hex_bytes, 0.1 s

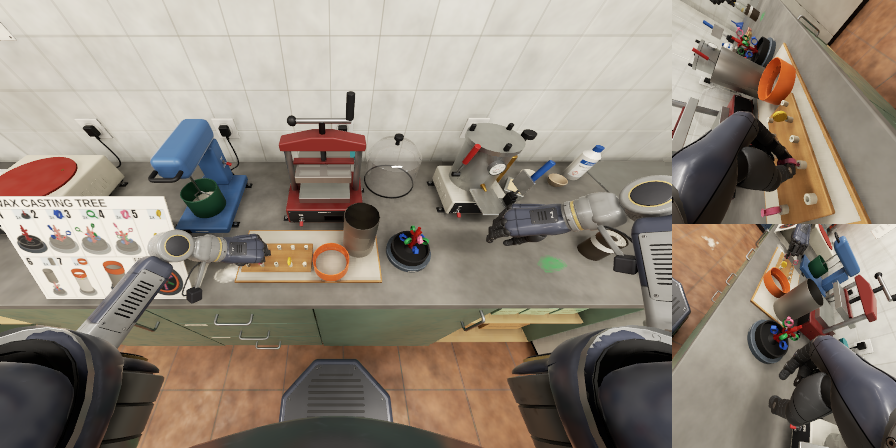R 407 469 304, 4 97 23, -98 0 20, 13, tips 15 27 125, 15 67 125, 6 43 74, -10 40 66, -22 39 59. L -224 588 314, 0 94 34, -99 5 -13, 0, tips 15 -39 125, 16 -53 126, 6 -44 74, -10 -40 66, -22 -39 59. Base. Head 0 53. Camera 641, 0 80 61, 100 0 0

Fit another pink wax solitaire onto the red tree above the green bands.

800800800800800800DDF8008008008008008008008008008008008008008008007E67F97B5800800800FE880A7EE7EC80D81F7F38047FE7E28008017ED8057F97F4800800800800800
